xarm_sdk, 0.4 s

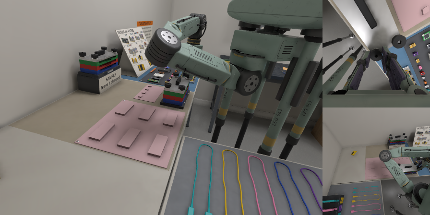R 280 -280 110, 0 0 -100, 24 -97 0, 29. Base. Camera 867 466 381, -45 -76 -46, -88 47 9
arm.set_servo_cartesian([279.6, -280.0, 110.4, 179.9, -0.1, 13.7])
arm.set_gripper_position(206)
base.move(0.0, 0.0, 0.0)

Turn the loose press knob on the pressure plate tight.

arm.set_servo_cartesian([279.6, -280.0, 110.5, 179.9, 0.0, -35.9])
arm.set_gripper_position(185)
base.move(0.0, -0.1, 0.0)
